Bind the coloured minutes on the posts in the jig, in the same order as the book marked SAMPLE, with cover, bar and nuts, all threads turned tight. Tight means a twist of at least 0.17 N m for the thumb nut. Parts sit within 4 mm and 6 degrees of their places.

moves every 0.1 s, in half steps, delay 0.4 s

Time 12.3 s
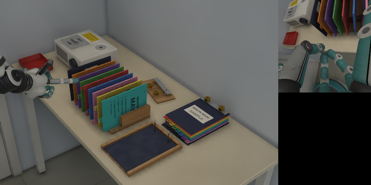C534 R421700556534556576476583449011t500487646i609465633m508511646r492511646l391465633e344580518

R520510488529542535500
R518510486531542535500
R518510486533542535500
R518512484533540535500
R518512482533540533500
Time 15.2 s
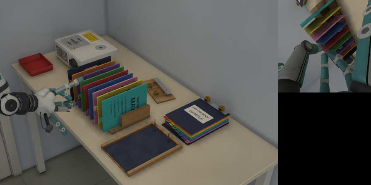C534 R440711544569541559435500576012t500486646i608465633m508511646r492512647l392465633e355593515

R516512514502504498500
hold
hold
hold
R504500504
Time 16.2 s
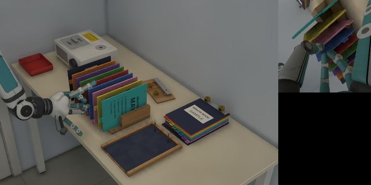C534 R452720553575534556441499580012t500486646i608465633m508511646r492512647l392465633e363605522

R516498512
R512498510
R506498506
hold
Rr499500500
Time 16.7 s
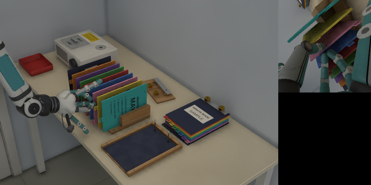C534 R457721557576534556440500580012t500486646i608465633m508511646r492512647l392465633e364608524

Rt500501500r500499500
Rt500504500m498497500r502496500
hold
Rt500504500m498497500r503496500
Rt500503500m497496500
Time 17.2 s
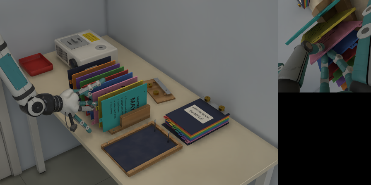C534 R459721559576534556441500580011t500486646i608465633m508511646r492511646l392465633e365609525

Rt500499500r501500499
Rm496495500
Rt500508496m496495496r505494496
Rt500519488i501499499m490488489r511486490l499499499
Rt500528480i498500501m486481481r516479482l502500501
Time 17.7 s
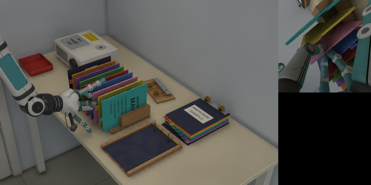C534 R459721559576534556440500580006t500490647i608465633m507509647r493508648l392465633e365609525

R496494500t500528479i496501503m484479480r517478481l504501503
R490482494i495502504m484480481l505502504
R482466488i497501502l503501502
R476454483i499501501r516479481l501501501
R474450483
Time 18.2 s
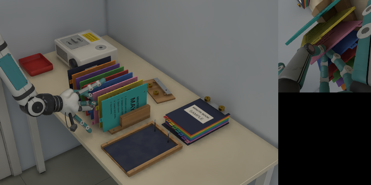C534 R459721559576534556441500580002t500491646i608465634m506507647r494507646l392465634e365609525

R474450483
R474448483500500498500i500500499r516478480l500500499
R478434486504500494500
R484420490508500490500
R494408496512500484500i495501503m485481482l505501503
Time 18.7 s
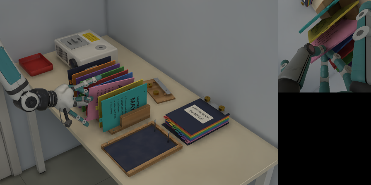C534 R456714556576534556441500580001t500492646i599468641m506506646r495506646l401468641e360600524

R502400502514500480500i493502504l507502504
R508398502511500476500
R512408496505500474500
R518446484491500476500i497501502r517478479l503501502
R523488472478502478500
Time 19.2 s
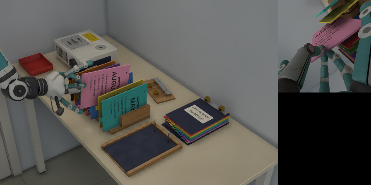C534 R451694552578527557441500581001t500492646i598468640m506506646r495506646l402468640e352588522

R525508469470504479500
R525512467468504479500
R525512467468504479500t501526480i500500499m485482483l499500499
R523512466468504479500
R523512468468504481500
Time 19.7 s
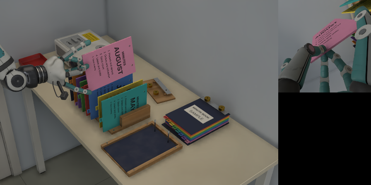C534 R455676550582512556443516580001t500492646i591470645m506506646r495506646l409470645e348584521

R523510468468504481500i499500500l501500500
R523512468468504479500
R523512466468504479500
R523512466468504479500
R525510469468504479500
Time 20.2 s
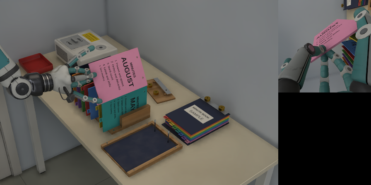C534 R463680541586513550451549572001t500492646i590471644m506506646r495506646l409471644e351588518

R523514470470504481500
R523516468470504481500t501527479m485483484r517478478l501500500
R521526470468504479500
R519540472468504479500
R517558474468504479500t501527479
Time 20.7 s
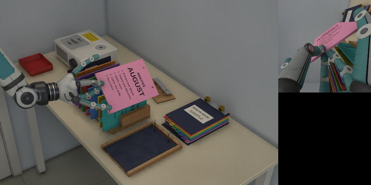C534 R469684533589511544463574556001t500492646i589471645m506506646r495506646l410471645e355594515

R515574476468504479500t501527479r518478478
R512588480468504479500t501527479
R512594480468504479500t501527479m485484485
R510592482470504481500t501527479
R508582484474504483500t501527479
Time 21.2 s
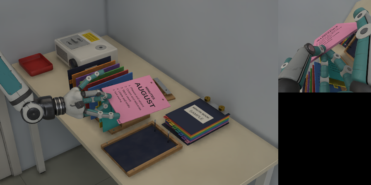C534 R476692524592507538479592532001t500491646i589471645m506506646r495506646l411471645e362606512

R506566486480504486500t502527479
R504548490484502490500t502527479
R500524494490502494500t502527479r516479481
Rt502527479
Rt502527479
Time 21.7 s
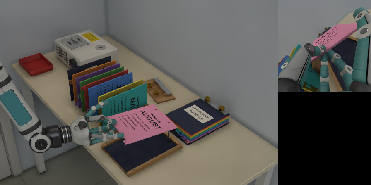C534 R481718519594501534498600502001t500491646i589471645m506506646r495506646l411471645e369631509

Rt502527479
Rt502527479
R496492502502494498500t502527479
R496490502502490496500t502527479
R496498500t502527479
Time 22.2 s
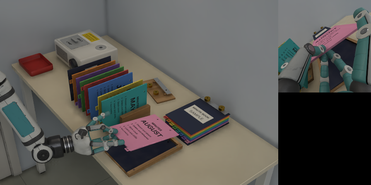C534 R481725517595499532503600494001t500492646i589471645m506507646r495506646l411471645e370639509

R496508500t502527479
Rt502527479
Rt502527479
R498496500t502527479r516479481
Rt502527479
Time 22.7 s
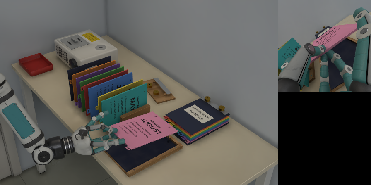C534 R481725517593498536504600495001t500492646i589471645m505507646r495506646l411471645e370640507

Rt502527479
Rt502527479
Rt502527479
R498498500t502527479m485484486
R498502500502500498500t502527479
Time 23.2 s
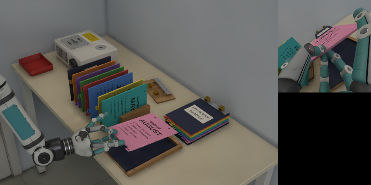C534 R481726517593498536504600495001t500492646i589471645m505507646r495506646l411471645e370641507

R496506500t502527479
R496508500t502527478
R498508500t502527478
R498510500t502527478
R498512500t502527478
R498510500t502527478m485485485
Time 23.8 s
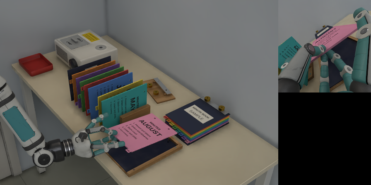C534 R481728517593497536505600496001t500492646i589471645m505507646r495506646l411471645e370643507

Rt502527478
Rt502527478
Rt502527478
Rt502527479
Rt502527479
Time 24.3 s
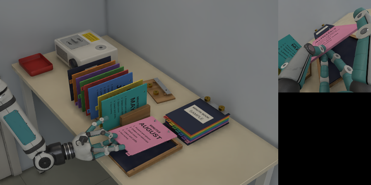C534 R481731517593497536505600496001t500492646i589471645m505507646r495506646l411471645e370646507

R498502500t502527478
R498506500500500500500t502527478m485485486
R498510500498500502500t502527478
R498512502496500504500t502528478
R500514502494500508500t502527478
R502514504490500512500t502527478
R500512502488500516500t502528478
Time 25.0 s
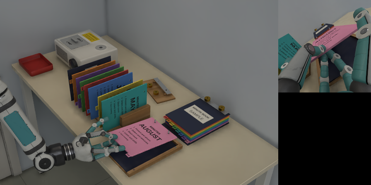C534 R481732517593498536504600496001t500492646i589471645m505507646r495506646l411471645e370647507

R496514500486500520500t502528478
R496512498484500522500t502527478
R496510500484500522500t502527478r516479480
R496508500486500520500t502527479r517478480
R498504500488500518500t502526480r517478479
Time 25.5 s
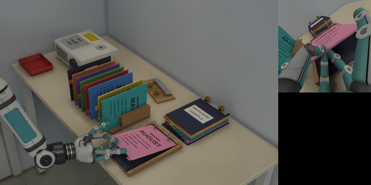C534 R482737518593509536495599488001t500492646i589471645m505507646r495506646l411471645e370645508

R498502500492500510500t502525480m486483485r518478479
Rt502525480r518477478
Rt502525481
R498496500500500502500t502525481r519477478
Rt502524481m486482484r519477477
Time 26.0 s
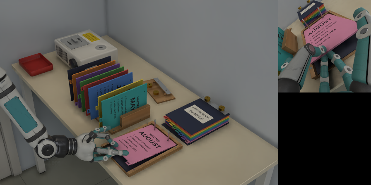C534 R481741517589531533476594475001t500493645i589471645m505509647r494507647l411471645e370637509

Rt502524481
Rt501519487m489486489r515482484
Rt500507496m496495497r506493496
Rt500499500m500501500r500501500
hold
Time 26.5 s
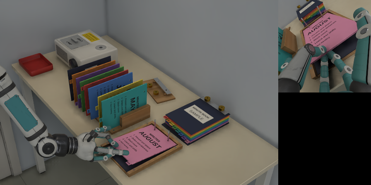C534 R481741517588533533475593474002t500493645i589471645m505509647r494508647l411471645e370636509

Rt500499499m500500499r500500499
R498498500m500500499r500500499
Rt500497500i502500499m501502499r499502499l498500499
Rt500497500m501502499r498503499
hold
Rt500499500r498504500
R494500500t500501500r497505501
R484498492r497505502
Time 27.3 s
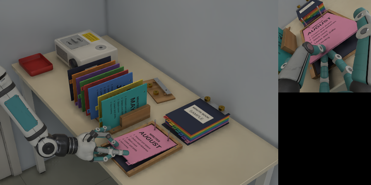C534 R481741517588533533475593474008t500489645i590471644m507511647r492509647l411471644e370636509

R474494483r497506503
R466480477
R464462477r499503502
R460448481508502504500t500499500i507497496r501499500l493497496
R460446487518502508500t500498501i511496493m501499500r502498499l489496494
R470460501524504513500i516494490r502497499l483494490
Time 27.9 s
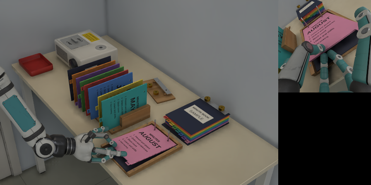C534 R479741516588533533474593474010t500489645i591471644m507513647r491510645l410471644e369634508

R480478512530504517500t500498501i513496491l488496492
R484484518532504519500l490497492
R482484518532504519500i506498495
R482482518532504517500i505498496l492498493
R482484518532504517500
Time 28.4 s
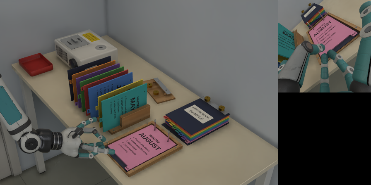C534 R469730512587535535469594485012t500488646i601467638m508512647r491513647l399467638e365620504

R484484518532504517500
R484484518532506517500l498499498
R482484518532506517500
R482484518532504517500
R484484518532504519500
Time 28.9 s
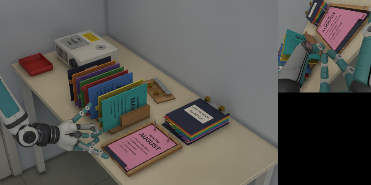C534 R465726517583538542453587514012t500486646i613463629m508512647r492511647l389464631e364614505

R482486520532504519500
R479486526532504517500
R475486533532504517500
R469488549532504519500
R463490565530504521500
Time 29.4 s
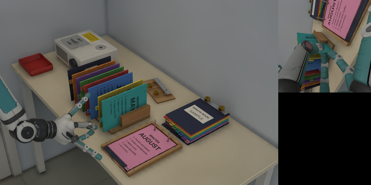C534 R461723521579537549441570541012t500486646i613463629m508512647r492511647l387463629e362611505

R458492579528504521500
R456494587526502519500
R454498593522502516500
R454498595520502516500
R452500595520502516500
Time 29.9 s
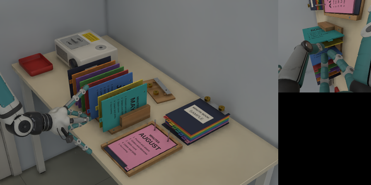C534 R454720533575535556433544560012t500486646i613463629m508512647r492511647l387463629e362607509

R454498591520502516500
R456498587518502514500
R460500579516500512500
R467500563514500510500
R477498546510500508500
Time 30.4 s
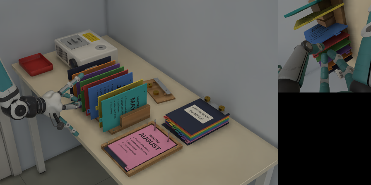C534 R443720556571535561430521568012t500486646i613463629m508512647r492511647l387463629e361602522

R485498524506500504500
hold
hold
hold
hold
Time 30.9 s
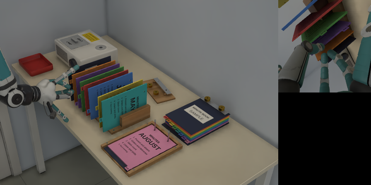C534 R433720576567534565430502571012t500486646i613463629m508512647r492511647l387463629e361601534

R506500504500498500500
R514502508500494500500
R520504512500492500500
R524504515500492500500
R522502516500494500500
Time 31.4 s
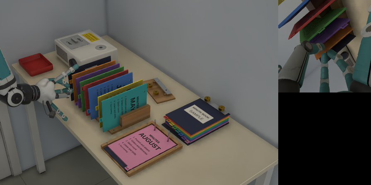C534 R432720578567534566430500571012t500486646i613463629m508512647r492511647l387463629e361601535

R518500514498496500500
R514500512
R514498510500500500500
hold
hold
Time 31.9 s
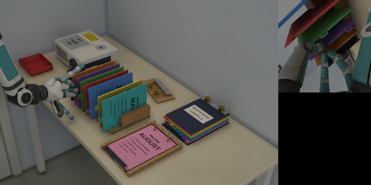C534 R438721582563534570426500567012t500486646i613463629m508512647r492511647l387463629e362604535

Rt500499500
Rt500503500m498497500r502497500
Rt500504500m497496500r503496500
Rt500504500m497496500r503496500
Rt500505500m497495499r504495499
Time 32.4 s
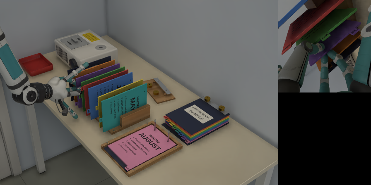C534 R441721584562535570425500566012t500486646i613463629m508512647r492511647l387463629e363605536

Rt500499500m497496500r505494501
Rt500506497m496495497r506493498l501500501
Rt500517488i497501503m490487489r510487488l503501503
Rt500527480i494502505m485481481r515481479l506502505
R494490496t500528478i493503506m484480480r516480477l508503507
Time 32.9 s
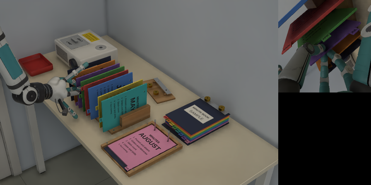C534 R440721584562535570425500566006t500489647i613463629m507509647r493508648l387463629e363605536

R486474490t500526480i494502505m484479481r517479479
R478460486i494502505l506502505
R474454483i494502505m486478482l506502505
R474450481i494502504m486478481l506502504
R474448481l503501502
